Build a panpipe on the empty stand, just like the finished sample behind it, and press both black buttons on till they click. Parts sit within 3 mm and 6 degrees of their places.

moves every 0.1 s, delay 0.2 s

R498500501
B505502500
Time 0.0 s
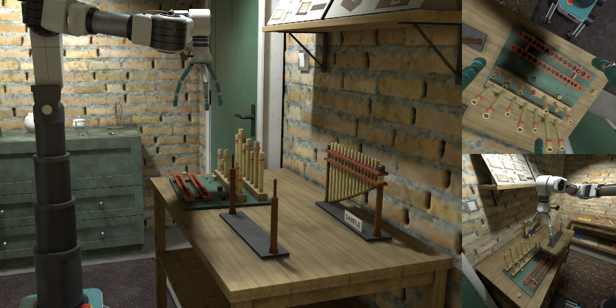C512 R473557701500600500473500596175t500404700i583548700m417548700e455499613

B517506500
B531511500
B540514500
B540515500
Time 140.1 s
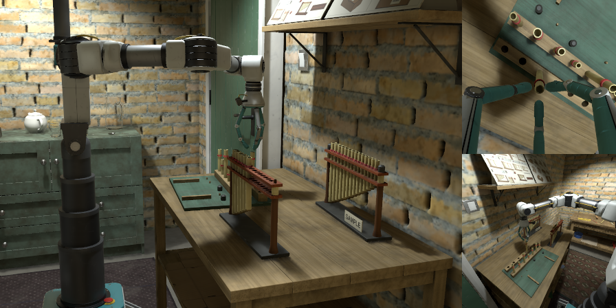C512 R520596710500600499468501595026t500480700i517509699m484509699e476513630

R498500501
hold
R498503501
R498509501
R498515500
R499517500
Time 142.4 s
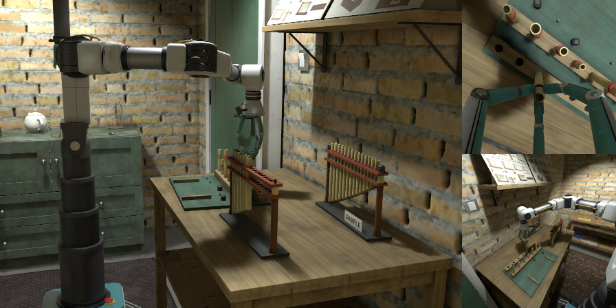C512 R520604711500600500468500595013t500488699i511507699m489506699e476517631

hold
hold
R499491500
R499481500
R499467499
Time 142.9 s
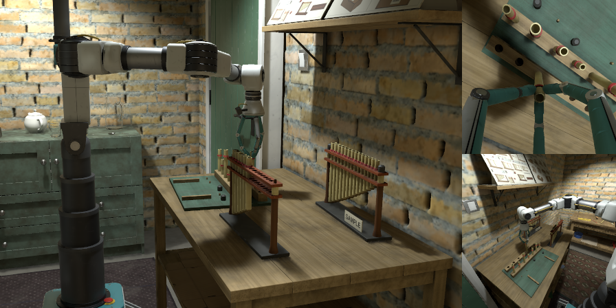C512 R520604711500600500468500595012t500489699i511506699m489506699e476517631

R498459495
R498457484
R497459471
R496463455500500499500e489478459
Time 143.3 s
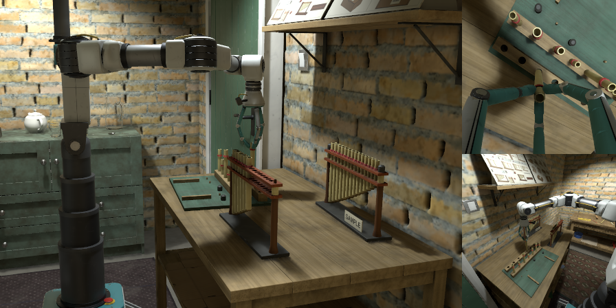C512 R520593710500600501468500595012t500489699i511506699m489506699e476513630

R493466444500500498500
R491467438501500496500
R489468435501500495500
R490468435
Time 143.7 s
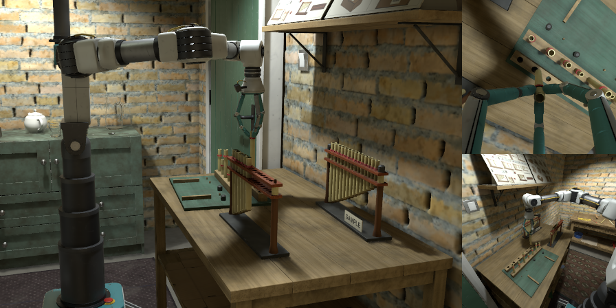C512 R519581695502600501468500595012t500489699i511506699m489506699e472507618

R493467435e471490448
R497467436499500502500m516492494e472489456
R500467437498500503500e475488465
R502467436498500505500
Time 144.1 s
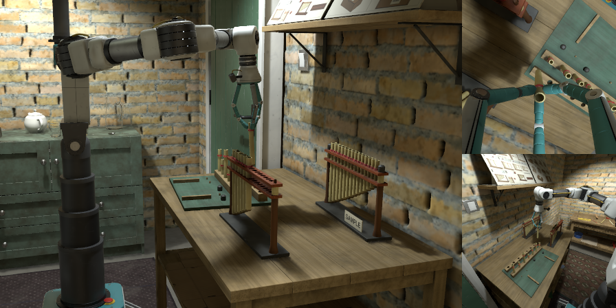C512 R517570674506600502468500595012t500489699i511506699m489506699e463504598

R502467436498500505500
R501466436
R499466435
R497467435499500501500
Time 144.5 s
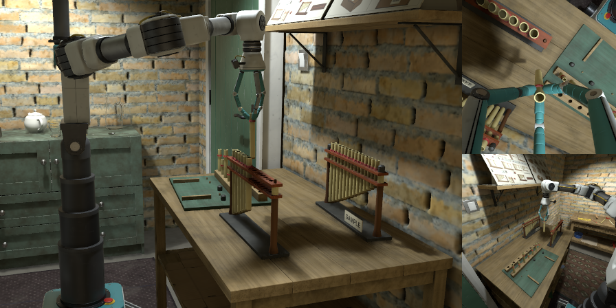C512 R517561655502600501468500595012t500489699i511506699m490507699e455501587

R497469434e475497475
R496474433e475498476
R496479432
R495488434
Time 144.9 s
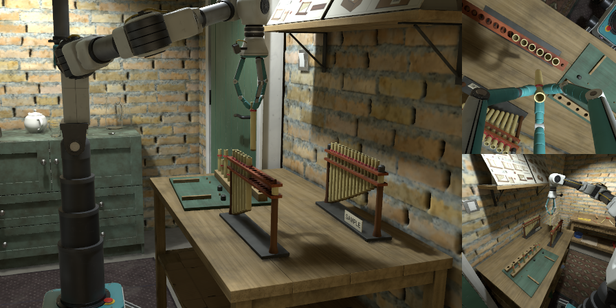C512 R517549631501600501468499595012t500489699i511506699m490507699e447501578

R496497439i485492494
R497511450
R497523461
R497527475
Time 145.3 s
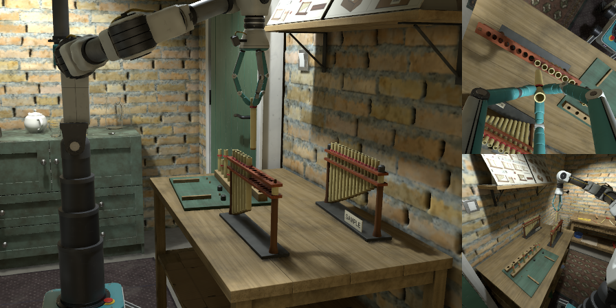C512 R516545610500600501468499595012t500489699i511507699m490507699e439502570

R498525486
R498517495499500500500
hold
hold
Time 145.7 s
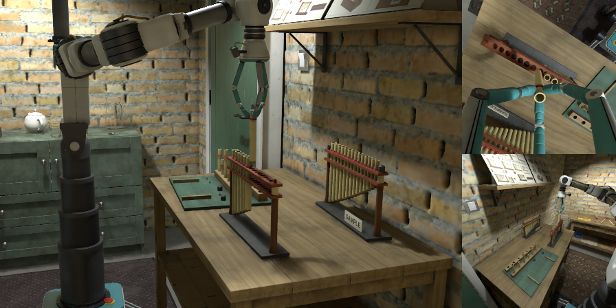C512 R516553601500600501468499595012t500489699i511507699m490507699e434506566

hold
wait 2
R498502502501500500500
R498503503502500500500
R498505503503500500500
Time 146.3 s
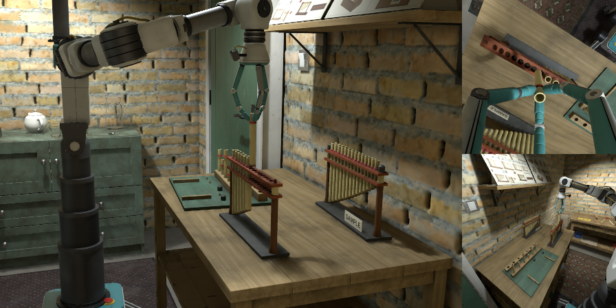C512 R516555601500600500468500595012t500489699i511507699m490507699e434507566

R498506503
R498506502
R498506502
R498506501
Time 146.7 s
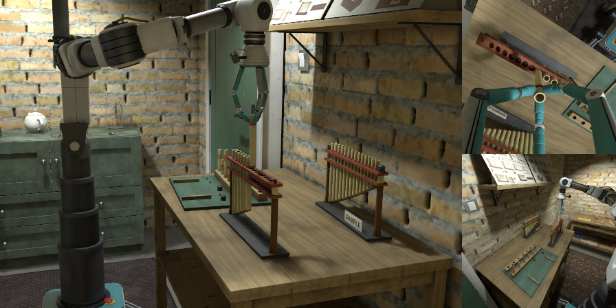C512 R516556602500600503468497595012t500489699i511507699m490507699e433507565

R498506501
R498505501
hold
hold
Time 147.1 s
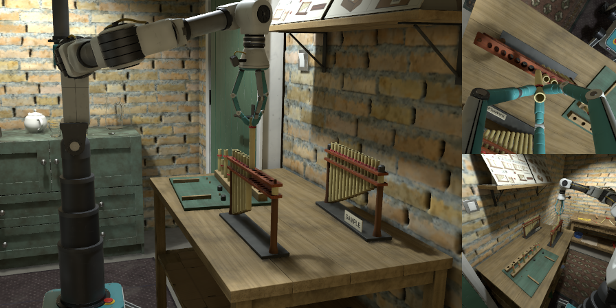C512 R515558602500600503468497595012t500489699i511507699m490507699e433508565

hold
hold
R499508501
R499517501
R498526501
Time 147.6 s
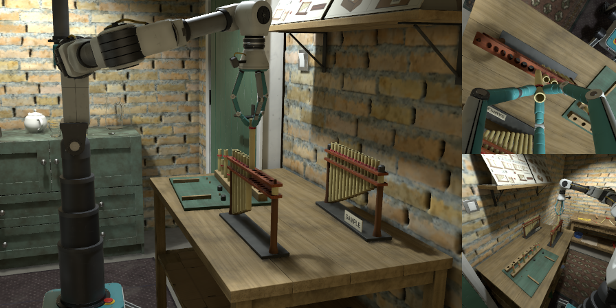C512 R515559602500600503468497595012t500489699i511507699m490507699e433508565

R498531501
R498537501
R498543501e497506498
R498547500t500510497i485491494m516491493
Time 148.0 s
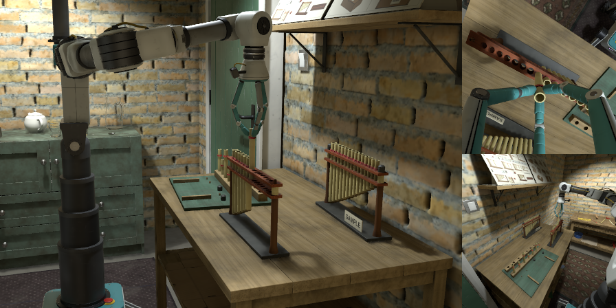C512 R515567602500600503468497595012t500489699i511507699m490507699e432510564

R498547500
R498539500
R498529501500500500500t500508498i488493496m512493496
R499517501t500503499i496498499m504498499
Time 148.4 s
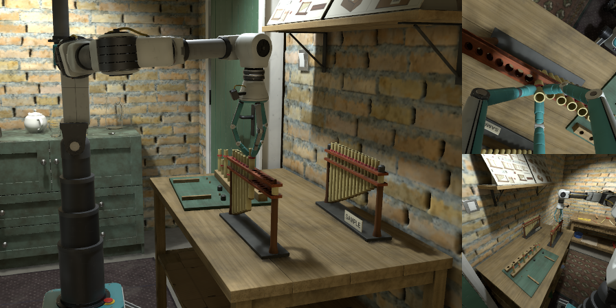C512 R515582602499600503468497595012t500489699i511506699m490506699e431512563

Rt500500499i500501500m500501500
Rt500499500i501501500m499501500
Rt500498500i502501500m499501500
Rt500498500m498501499
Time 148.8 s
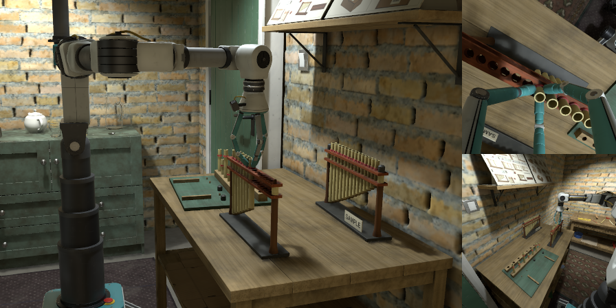C512 R515587602499600503468497595015t500488699i512508699m488507699e431514563

Rt500497500i503501500m497501500
Rt500497500
Rt500497501
Rt500498500m499501500
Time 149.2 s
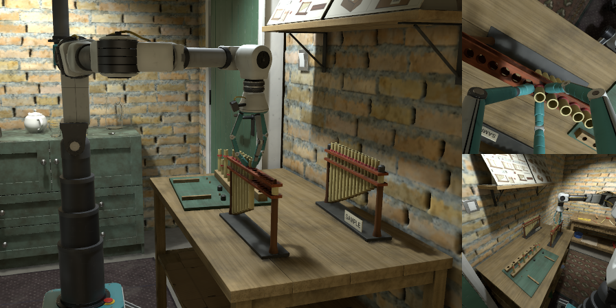C512 R515587602499600503468497595020t500484699i514509699m486509699e431514563

Rt500498500i501500500m499501500
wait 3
R498491501
R498481503i501501500m499500500
R497470510
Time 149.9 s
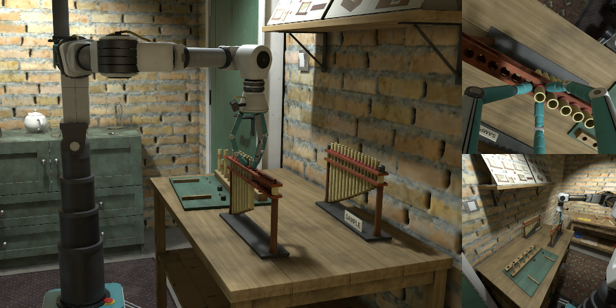C512 R515587602499600503468497595025t500481699i516509700m484510699e431514563

R495465519
R494470532
R492480544
R490493556e517490513
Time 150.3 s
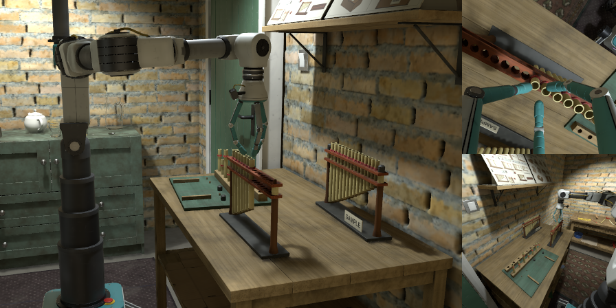C512 R515578606500600503468497595026t500481699i517510700m483510699e431512564

R488504565
R487510570
R487512572
R487514573500500500500
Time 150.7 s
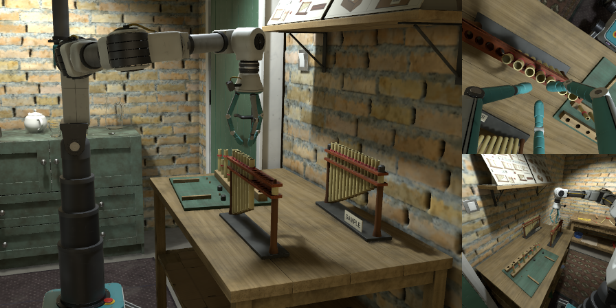C512 R512576623500600502468498595026t500481699i517510700m483510699e437510568

R486515573
R486515573e532496533
R486515573e532494536
R486515573
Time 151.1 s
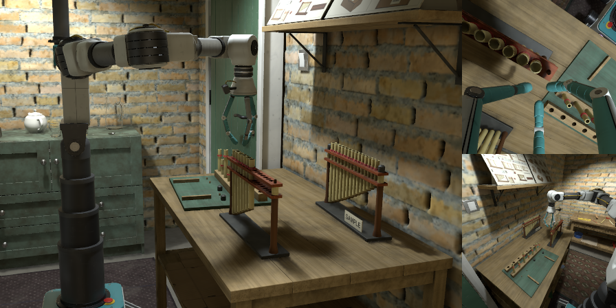C512 R509580644499600502468498595026t500481699i517510700m483510699e447509576

R486515573500500499500
R487516573
R487515573
R487516573500500500500e528503550
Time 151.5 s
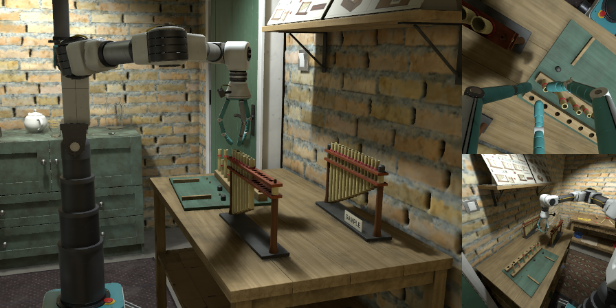C512 R505585670500600501468499595026t500481699i517510700m483510699e458508589

R486515573e526501554
R486516572e524501558
R486516572
R487515572
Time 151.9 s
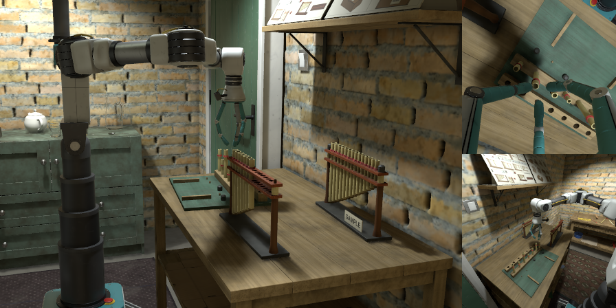C512 R502590694500600501468499595026t500481699i517510700m483510699e468509606

R487515572500500499500
R487514568
R488513561e507506554
R490511548e504504543
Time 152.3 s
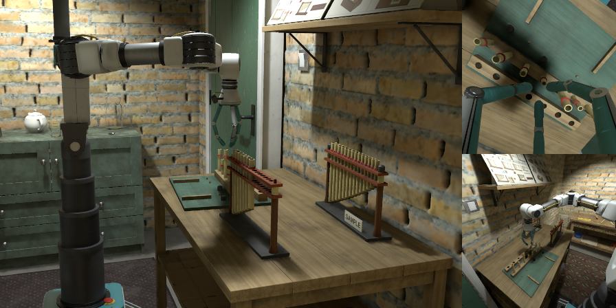C512 R498595717500600500468500595026t500481699i517510700m483510699e475511626

R493507534e501501530
R495504520
hold
hold
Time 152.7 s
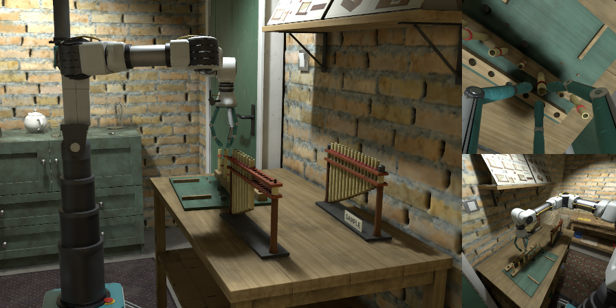C512 R496598732500600500468500595026t500481699i517510700m483510699e477513643

R499502501
hold
R499501500
hold
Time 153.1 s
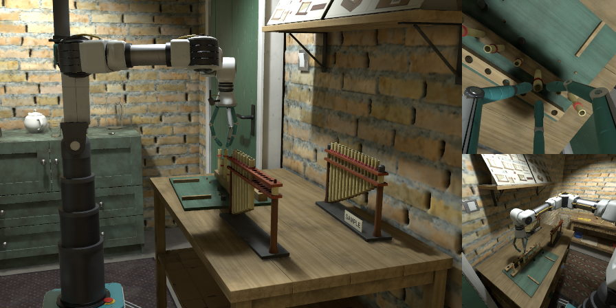C512 R495598734500600500468500595026t500481699i517510700m483510699e477513644

hold
R499501500
hold
R499501500
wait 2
R499507500
R499512500
R499517500
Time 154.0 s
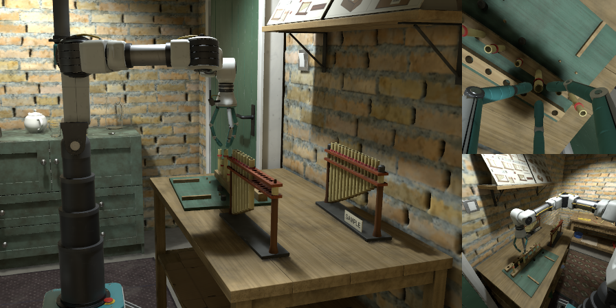C512 R496598733500600501468500595026t500481699i517510700m483510699e477513644

R499517500
R498516500
R498514500
R499511501
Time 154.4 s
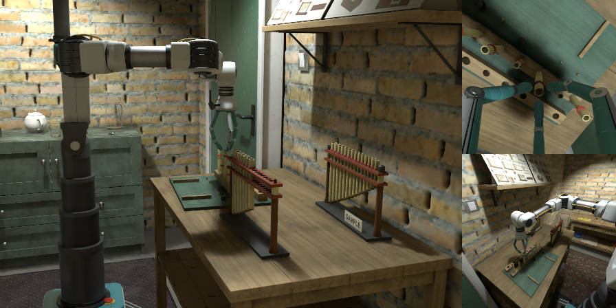C512 R496603733500600500468500595026t500481699i517510700m483510699e477516644

R499506501
hold
Rt500502500i497498500m502499500
Rt500504500i496497500m504498500
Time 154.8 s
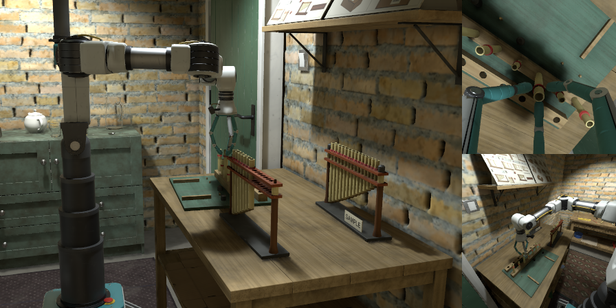C512 R496606733500600500468500595026t500481699i517510700m483510699e477518644

Rt500504500i496497500
Rt500504500i495497500m504498500
Rt500504500i495498500m504498500
Rt500504500i495498500m504498500
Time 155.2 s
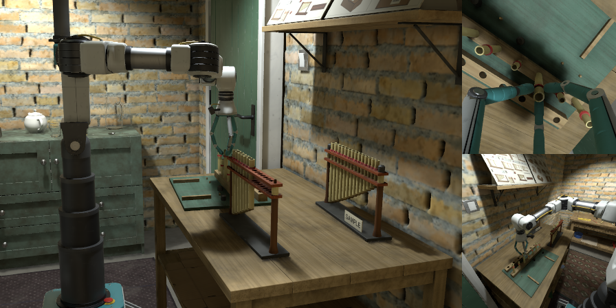C512 R496606733500600501468500595017t500485699i513507700m487508699e477518644

Rt500501500i497499499m502499499
Rt500505498i492495497m507496497
Rt500509496i487492494m513493494
hold
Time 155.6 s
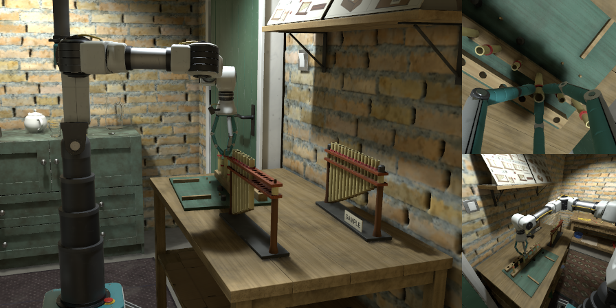C512 R496606733500600501468500595014t500487700i511506700m488507700e477518644

hold
Ri489493495m512494496
hold
hold
R499492500
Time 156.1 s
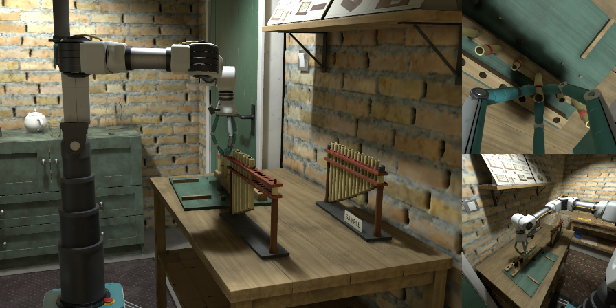C512 R496606733500600501468500595011t500488699i510506699m489506699e477518644

R499481500
R499467501e500479499
R498457500e500472498
R499452495499499500500
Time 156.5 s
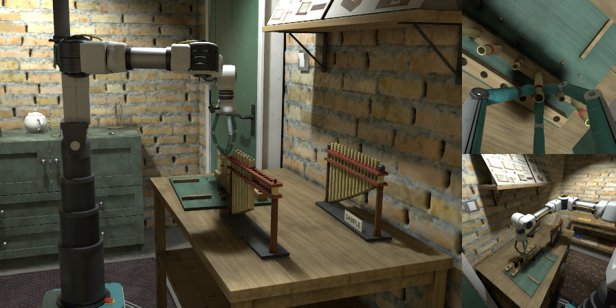C512 R496604733500600500468500595012t500488698i510506699m489507699e477517644

R501450488
R503455474
R506459460
R507464448
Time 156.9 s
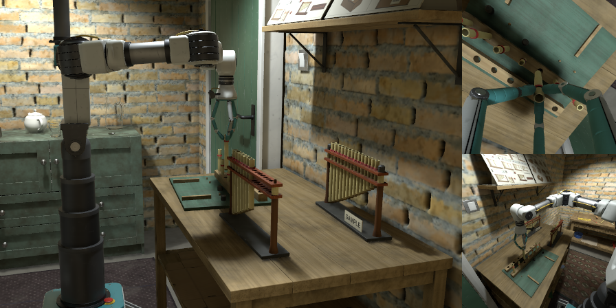C512 R496590731501600500467500595012t500488698i510506699m489507699e477508642

R509467441e489484446
R509470437e486484445
R510473435e483487444
R509475435e481490446
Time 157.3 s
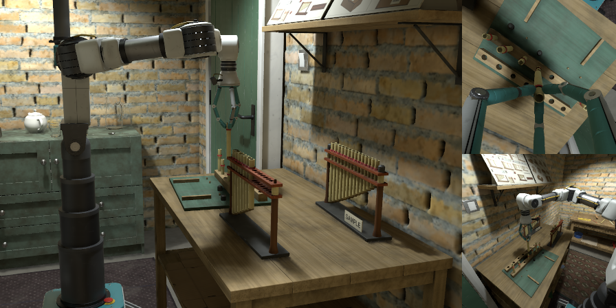C512 R498577717501600500467500594012t500488698i510506699m489507699e474503628

R510476434e479492448
R510475434
R509475434
R510475434
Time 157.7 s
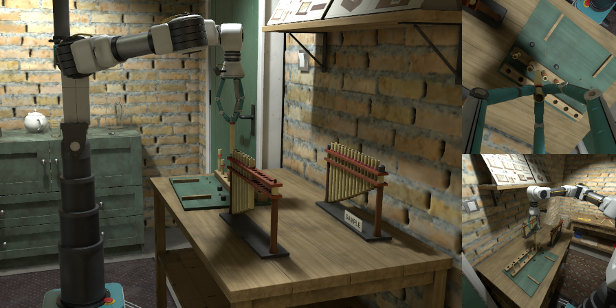C512 R502568695501600500467500594011t500488698i510506699m489507699e468499609

R510476434
R510476434e473499460
R510476434e472499462
R509476434e473500466
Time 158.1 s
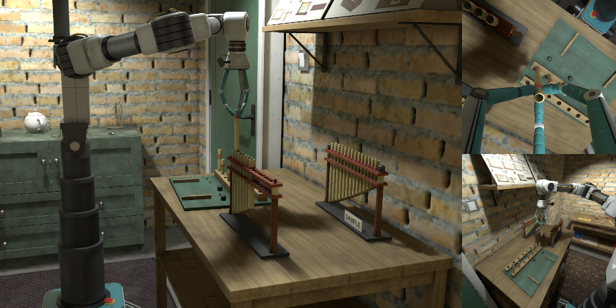C512 R505560673500600501467500594011t500488698i510506699m489507699e460499594

R509477434e474502469
R510480433e474503471
R510484431e475505473
R510489430e477506476
